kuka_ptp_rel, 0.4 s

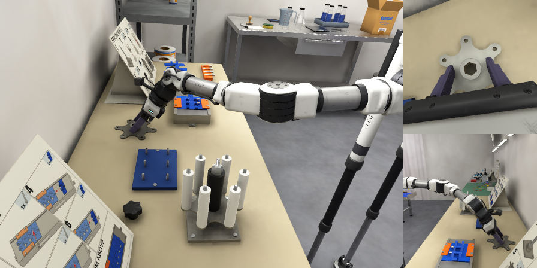R joints 10 84 95 58 123 59 -58, 873 -467 22, 56 -22 -80, -37 -93 0, 62. Torso joints 672. Camera 1017 438 546, -34 -78 -52, -93 36 7

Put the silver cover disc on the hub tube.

GRIP(21.7)
